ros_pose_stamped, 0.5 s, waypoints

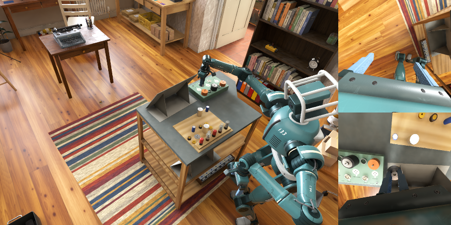R 475 -550 232, 1 1 -100, 53 85 1, 17. L 367 271 208, 0 0 -100, 0 -100 0, 110. Base. Camera 770 847 1282, -3 -71 -70, -100 -1 5
right_pose: {position: {x: 0.4753, y: -0.5497, z: 0.2323}, orientation: {x: 0.275, y: 0.962, z: 0.005, w: 0.003}}
right_gripper: {position: 0.0171}
left_pose: {position: {x: 0.3666, y: 0.2707, z: 0.2078}, orientation: {x: -1.000, y: 0.001, z: 0.002, w: 0.002}}
left_gripper: {position: 0.1100}
base: {forward: 0.0000, left: 0.0000, turn_left: 0.000}

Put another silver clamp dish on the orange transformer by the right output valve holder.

right_pose: {position: {x: 0.4221, y: -0.6383, z: 0.1905}, orientation: {x: 0.287, y: 0.958, z: 0.005, w: 0.002}}
right_gripper: {position: 0.0115}
left_pose: {position: {x: 0.3665, y: 0.2708, z: 0.2077}, orientation: {x: -1.000, y: 0.001, z: 0.002, w: 0.003}}
base: {forward: 0.0001, left: -0.0001, turn_left: 0.000}
